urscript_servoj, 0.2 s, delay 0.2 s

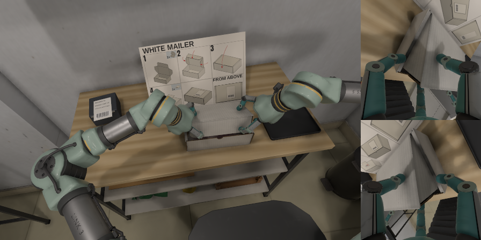R joints 96 45 -88 120 -122 81 31, 503 -111 121, 35 35 -87, -83 -32 -46, 70, tips 0 -44 146, 37 22 146, -37 22 146. L joints 87 40 -76 116 -126 91 21, 513 85 122, 32 -37 -87, 80 -39 46, 70, tips 0 43 147, 37 -21 146, -37 -22 147. Torso joints 299. Base. Camera 118 131 695, 60 -2 -80, -14 -99 -8
servoj([1.6822, 0.7866, -1.5278, 2.0968, -2.1221, 1.4136, 0.5410]) # right
rq_move(129) # right
set_thumb([0.000, -0.044, 0.146]) # right
set_index([0.037, 0.022, 0.146]) # right
set_middle([-0.037, 0.022, 0.146]) # right
servoj([1.5268, 0.6972, -1.3184, 2.0189, -2.1992, 1.5811, 0.3582]) # left
rq_move(130) # left
set_thumb([0.000, 0.043, 0.147]) # left
set_index([0.037, -0.021, 0.146]) # left
set_middle([-0.037, -0.022, 0.147]) # left
set_torso([0.299])
set_base([0.000, 0.000, 0.0000])

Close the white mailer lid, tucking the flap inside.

servoj([1.7780, 0.6725, -1.6391, 2.1244, -2.2449, 1.5873, 0.6000]) # right
rq_move(136) # right
set_thumb([0.000, -0.041, 0.146]) # right
set_middle([-0.035, 0.020, 0.146]) # right
servoj([1.6330, 0.6091, -1.4538, 2.0573, -2.3366, 1.7269, 0.4143]) # left
rq_move(134) # left
set_thumb([0.000, 0.042, 0.147]) # left
set_middle([-0.036, -0.020, 0.146]) # left
set_base([0.000, 0.000, 0.0002])
